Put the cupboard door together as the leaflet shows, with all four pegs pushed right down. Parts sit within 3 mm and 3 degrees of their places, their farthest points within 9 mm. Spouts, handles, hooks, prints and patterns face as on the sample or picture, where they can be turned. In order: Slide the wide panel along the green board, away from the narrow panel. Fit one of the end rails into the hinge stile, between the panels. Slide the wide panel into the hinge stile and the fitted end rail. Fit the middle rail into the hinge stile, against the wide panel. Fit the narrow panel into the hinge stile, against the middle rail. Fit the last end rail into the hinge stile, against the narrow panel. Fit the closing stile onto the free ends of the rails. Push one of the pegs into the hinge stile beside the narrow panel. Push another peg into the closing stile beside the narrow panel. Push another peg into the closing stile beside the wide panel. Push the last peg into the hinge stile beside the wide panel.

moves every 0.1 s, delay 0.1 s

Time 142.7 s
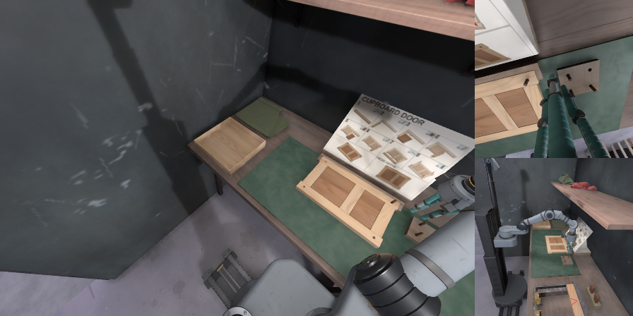C553 R686674306501600501596499472029e637581278

R513505482
R506504491
R502502497
R501501499
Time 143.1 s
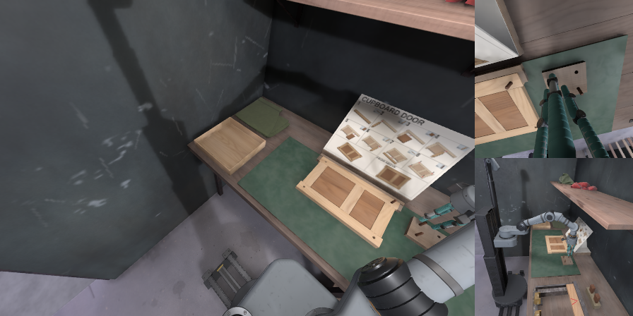C553 R690676301501600500596499472032e640582275

hold
hold
R500500501
hold
hold
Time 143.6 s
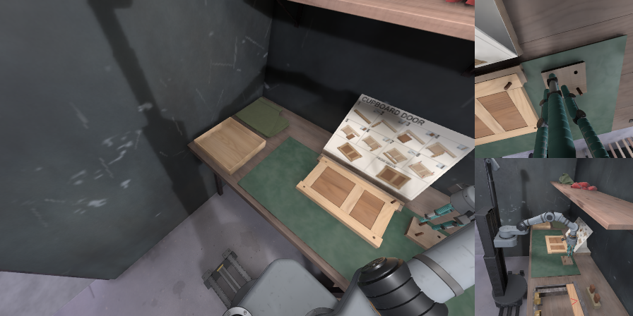C553 R690676301501600500596499472032e640583276

R500503500
R500507500501500500495
R500512500
R500515500500500500495
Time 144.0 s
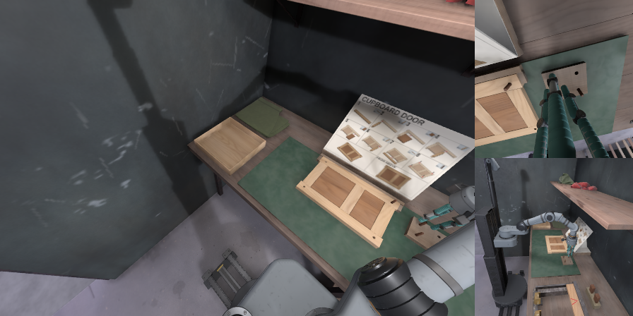C553 R690678301501600501596499472028e640584276

R500514500
R500510500
hold
hold
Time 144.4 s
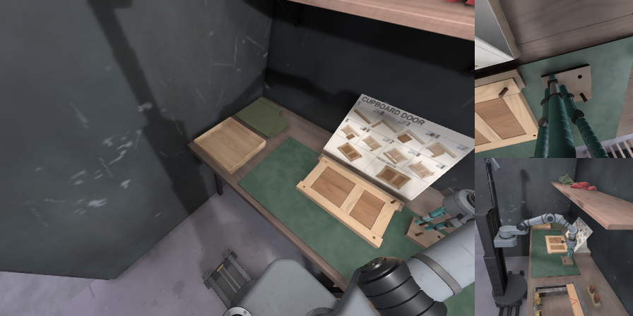C553 R690684301501600500596499472026e641586276

R501500500
R501500500500500500474
hold
hold
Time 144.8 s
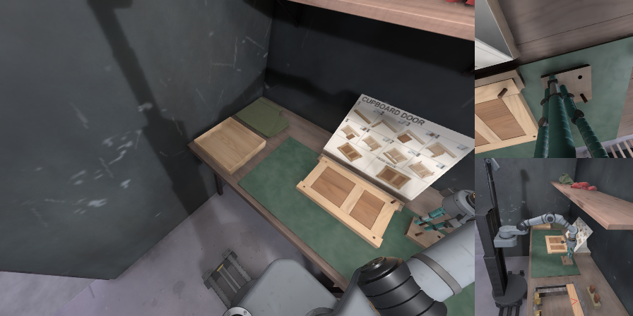C553 R690683301501600500596499472024e641586276

hold
hold
hold
hold
